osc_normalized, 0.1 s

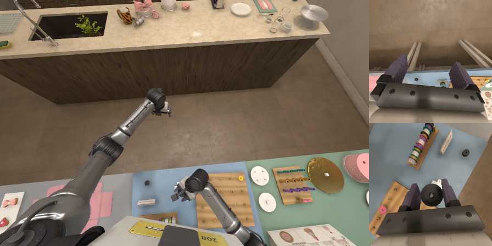R 114 11 235, -49 41 -77, 64 77 1, 47. L 543 202 273, 0 0 -100, 0 -100 0, 94. Base. Camera 215 8 1002, 36 5 -93, 15 -99 0

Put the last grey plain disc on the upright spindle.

[0.013, -0.009, -0.005, 0.063, 0.078, 0.001, 0.06, 0.000, 0.000, 0.000, 0.000, 0.000, 0.000, -1.00, 0.000, 0.000, 0.000]
